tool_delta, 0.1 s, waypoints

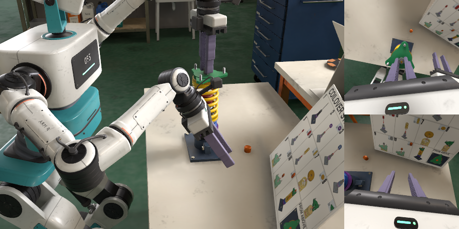R 138 548 805, 54 84 -1, -3 1 -100, 48. L 98 381 1037, 0 100 0, 44 0 -90, 19. Base. Camera 670, -1 46 89, 100 2 0

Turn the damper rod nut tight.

L500500500500500531497 B500500500
